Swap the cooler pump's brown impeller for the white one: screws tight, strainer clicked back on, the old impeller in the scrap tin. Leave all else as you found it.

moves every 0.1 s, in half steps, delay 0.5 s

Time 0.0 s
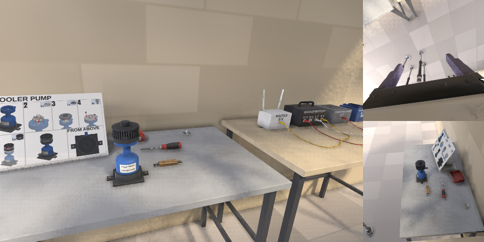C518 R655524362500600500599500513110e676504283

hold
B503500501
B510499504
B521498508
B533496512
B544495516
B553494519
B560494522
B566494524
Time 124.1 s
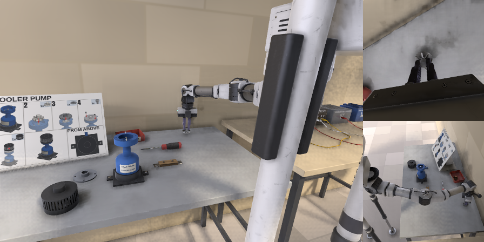C518 R511602528500600501600500508015e562532455

R441450380497492499500
R441452380498490501500
R441452380498490501500
R439450381498490501500e468484503
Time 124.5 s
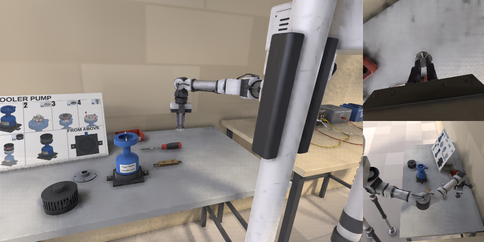C518 R501590508501600501599499512015e573528455

R438450379497490499500
R439452381499492498500
R440450382499492498500
R439452381498492501500
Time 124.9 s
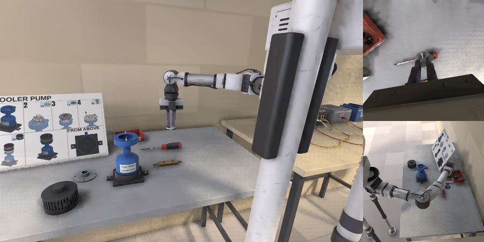C518 R489580484500600501599500517015e574523456

R439452381498492501500
R439456381500492500500
R439462381500494500500
R442480386498496501500
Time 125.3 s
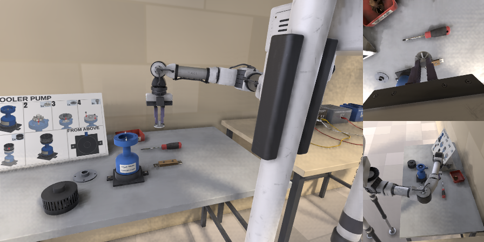C518 R476570461501600501597499523015e567519456

R447496395
R460512419500498500500e440508484
R474518446
R487514475
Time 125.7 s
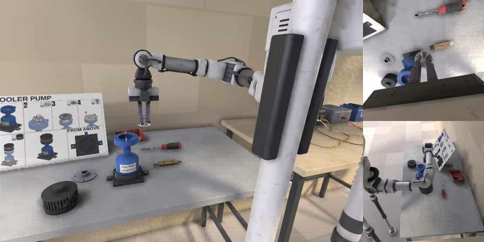C518 R464561437500600501596499529015e553513455

R496506493
hold
hold
R500500500
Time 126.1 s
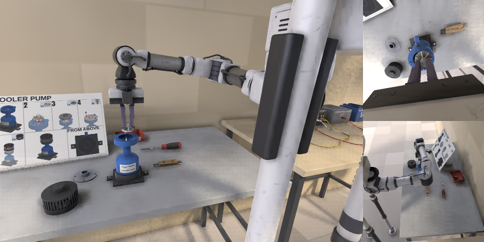C518 R454561418500600501595499530015e537511452

R500502500
R500508500500498500500
R501512502498496501500
R501512502498494501500
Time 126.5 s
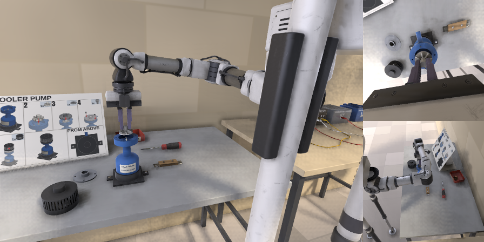C518 R453562416500600501595500530015e535513451

R499512503
R498512501
R500512500
R500510500
R500510500
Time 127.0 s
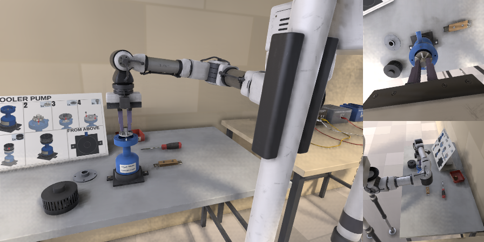C518 R453564416500600500595500532015e535513451

R500512500
R500512500
R500512500
R500512500
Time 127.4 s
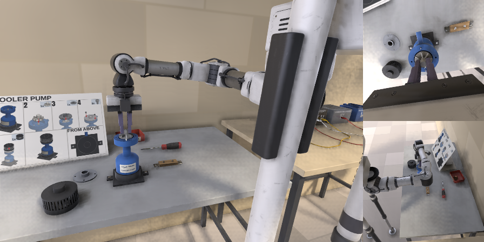C518 R453566416500600500594500533015e535515451

R500512500
R501510502
R500500500
hold
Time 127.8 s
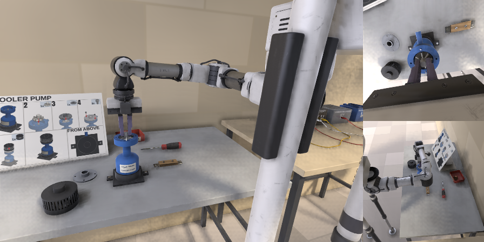C518 R453568416500600500594500533015e535516451

hold
hold
hold
hold
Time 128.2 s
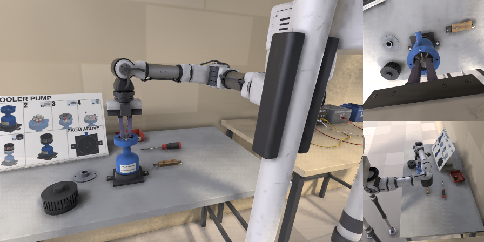C518 R453569416500600500594500533015e535516451

R501500502500500500515
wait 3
R500496500500498500522
R500480500
R488466499
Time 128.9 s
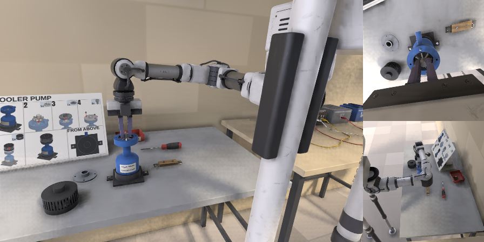C518 R453569416500600500594500533015e536516452

R462460497
R429470494500502500500
R401494493
R391524494
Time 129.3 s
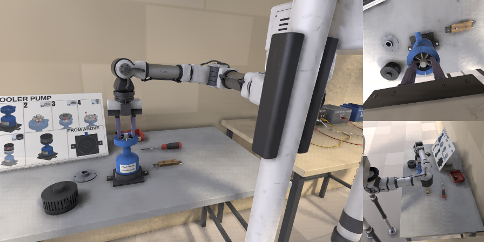C518 R453569416500600500594500534043e536516452

R398558495500502500500
R414586496
R433606497501502502500
R443612499501502502500
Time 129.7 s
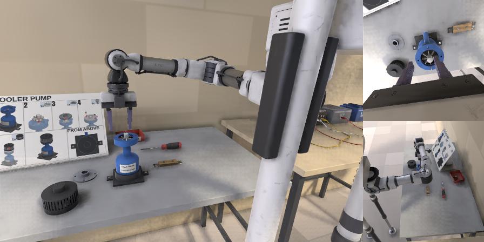C518 R446562416500600500594500533052e529513449

R449616498
R453612497501502502500
R465600498
R479582500
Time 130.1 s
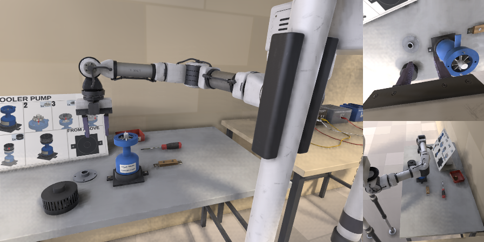C518 R426572415501600499595499532052e512517440

R491566500
R496548500
R498526501
hold
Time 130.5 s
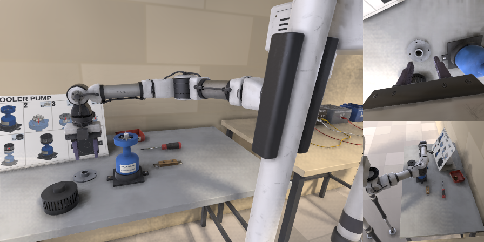C518 R416594415501600499595499531052e503527432

hold
R502500499
R502502499502500499460
R502502499502500499460
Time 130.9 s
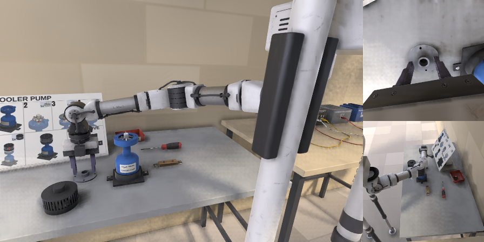C518 R413608415500600500595500531052e500534428

R502500499500500500460
R500500500
R500500500
R500500500500500500461
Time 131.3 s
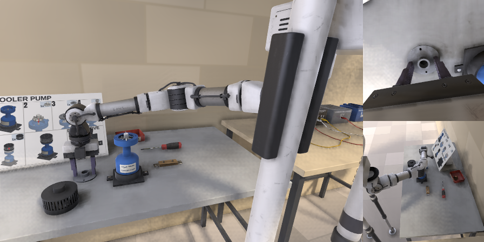C518 R413609415500600500595500531052e500535428

hold
hold
hold
R500490500
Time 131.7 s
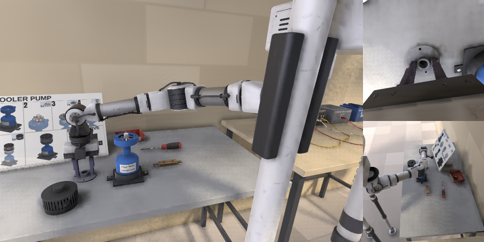C518 R413609415500600500595500531032e500535428

R502476499
R508446503
R519416506
R532390513e534450539
R544378515e543444543
R551374519e545442542
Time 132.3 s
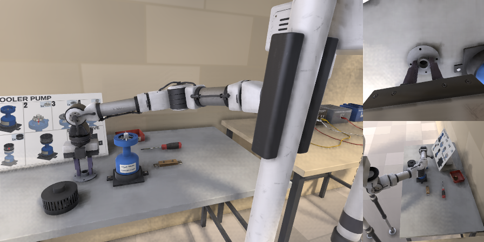C518 R413608414500600500595500531029e501534428

R553374519
R564382523
R579398526
R594428532
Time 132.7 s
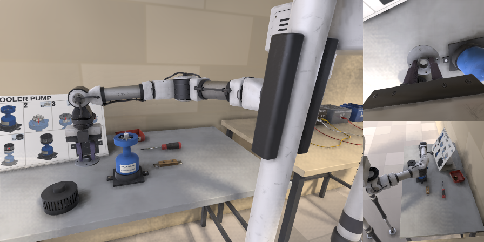C518 R418591416500600501595500531029e504527433

R600458535
R584480530
R559490521
R530496509
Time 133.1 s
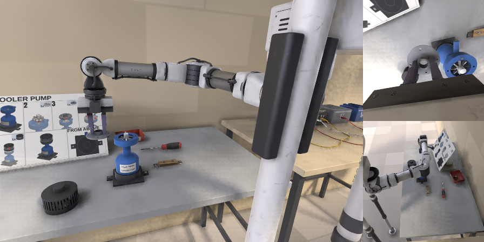C518 R429566420499600501595500531029e515515441

hold
hold
hold
R508496477
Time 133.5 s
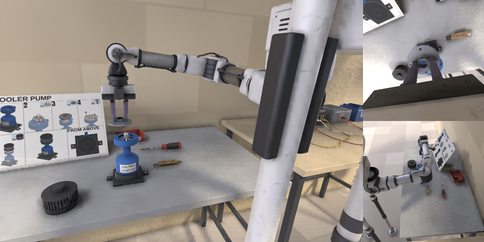C518 R447558426499600501595500531029e532510450

R517496455
R518520445
R516546453499500498500e496528502
R510548472
R503532489
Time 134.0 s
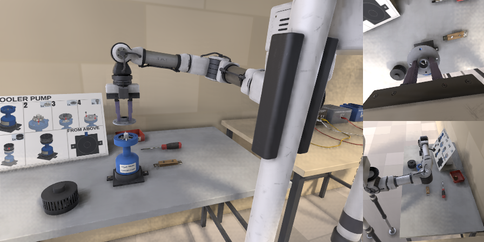C518 R449558427500600500595500531029e535510451

hold
R500504500
hold
hold
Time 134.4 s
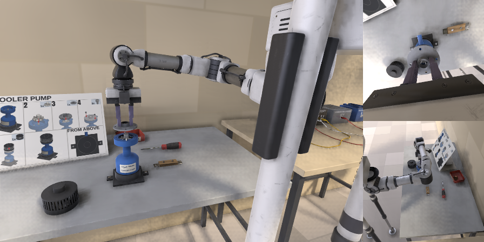C518 R453561418500600501595500531029e535511451

R500502500
R500506500
R500510500
R500512500
R500512500
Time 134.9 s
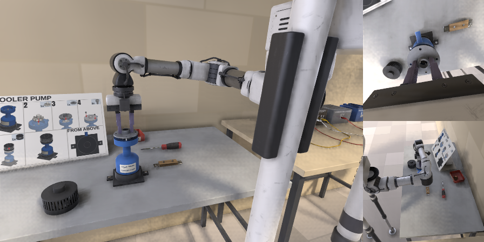C518 R453565416501600500595499531029e535514451

R500510500
R500508500
R500500500
hold
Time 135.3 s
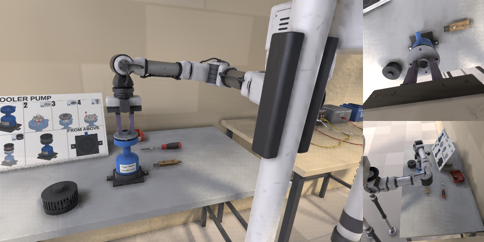C518 R453567416501600500595499531029e535514451

hold
hold
hold
hold
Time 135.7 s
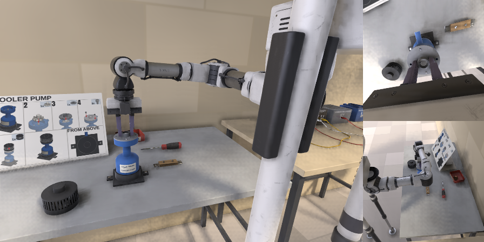C518 R453568416500600500595500531029e535515451

R500500500500500500517
hold
hold
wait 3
R500496500
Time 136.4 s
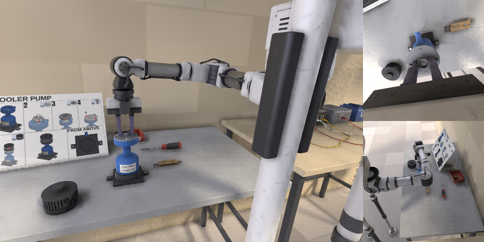C518 R453568416500600500595500531029e535515451

R500482500
R507468505
R531464524
R559474543500500500468
R582502561
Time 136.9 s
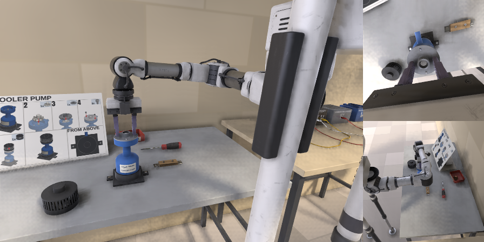C518 R453568416500600500595500531046e535515451

R590534568
R583572563
R567596550
R552614538
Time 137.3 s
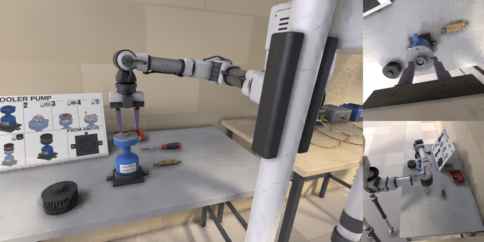C518 R457562419500600500595500531046e538513452

R542618532e551564498
R536614526
R533600523
R523576517
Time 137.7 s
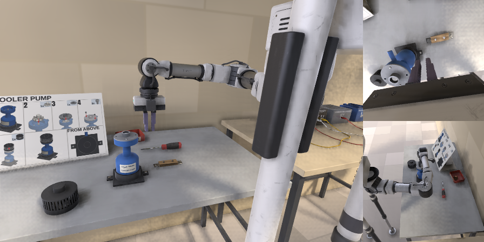C518 R474571431500600500595500531014e558516456

R515550512
R507524505
R504508503
hold
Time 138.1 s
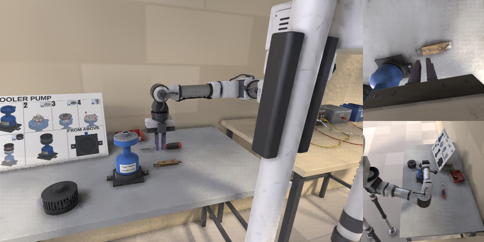C518 R482594437500600500595500531014e569528456

hold
R500502500
R499508498
R499516498
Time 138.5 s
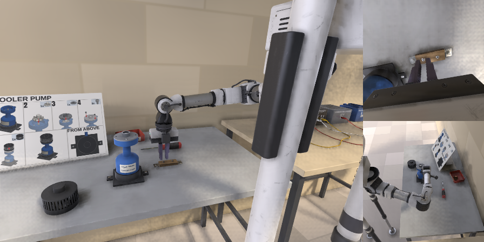C518 R485603439500600500595500531014e573533455

R499520498
R500520500500500500493
R500512500
hold
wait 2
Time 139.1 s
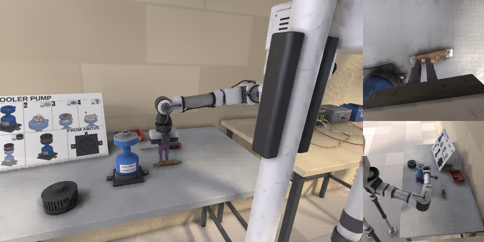C518 R485605439500600500595500531014e572534455

hold
R500498500500500500497
R500488500
R499472498
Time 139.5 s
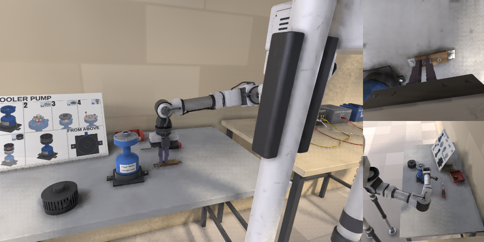C518 R485607439500600500595500531008e572535455

R493444495500496500500e497480504
R484422491500486500500
R470404482500468500500
R459394474500450500500
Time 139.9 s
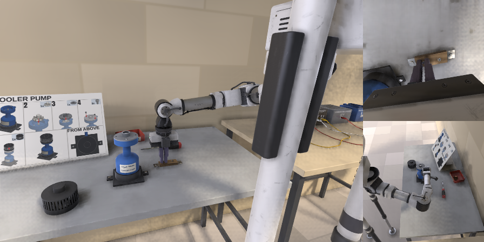C518 R485607439500600500595500531007e572535455

R451390467500432500500
R446394463500420500500
R441398461500414500500
R435404458498414501500
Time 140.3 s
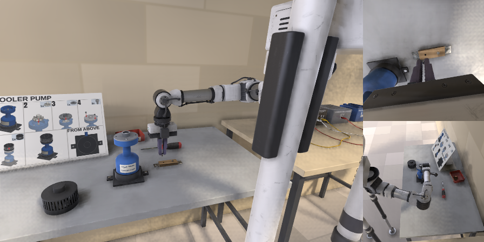C518 R483595438500600500593500537007e571531455

R424428450500418500500
R413458442500426500500
R409484439500444500500
R417496446500462500500
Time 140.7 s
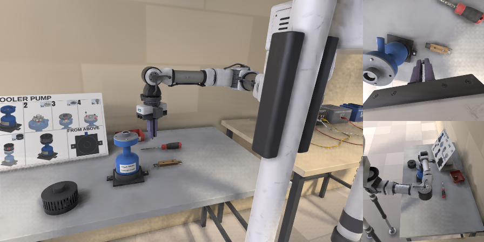C518 R473573431500600501565500576007e561519456

R437504458501478502500
R458508472
R479508486
hold
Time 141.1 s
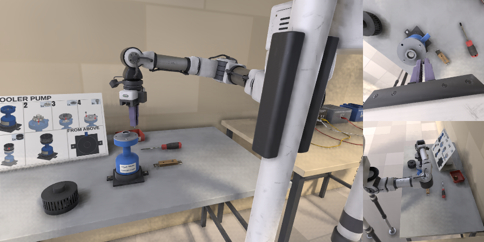C518 R457560421500600500516500599007e543511453

R498500501
hold
hold
R500502500500494500500
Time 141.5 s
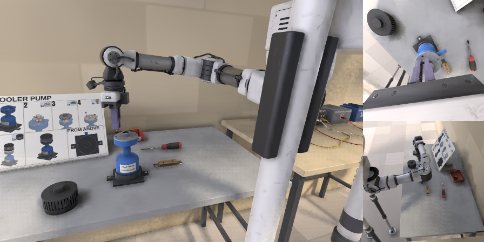C518 R445561414500600500502500600007e528511448

R501508502500486500500
R503512501500480500500
R503514501499480498500
R500512500499478498500
R500512500500480500500e501516502
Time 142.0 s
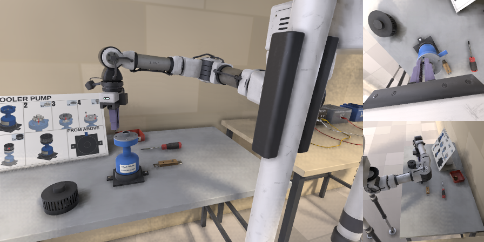C518 R445561414499600500502500600007e527511448

R500510500
R500508500500496500500
R500506500
R500506500
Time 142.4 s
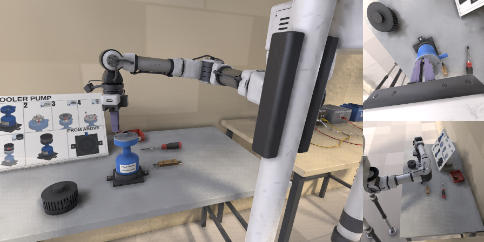C518 R445564414500600500489500599007e528512448

R500506500
R500506500
R500506500
R500506500
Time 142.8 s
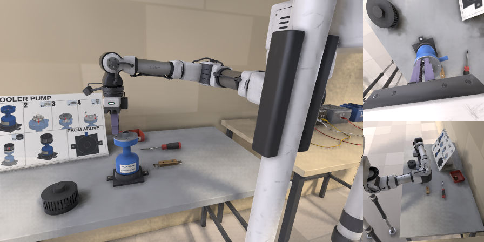C518 R445565414500600500482500598007e528514448

R500506500
R500506500
hold
R500500500
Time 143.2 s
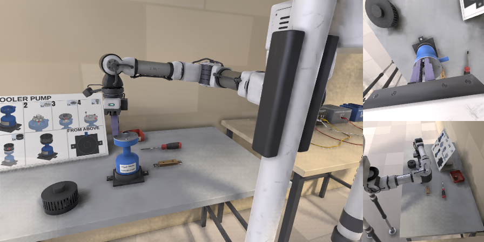C518 R445567414500600500482500598007e528515448

hold
hold
hold
hold
hold
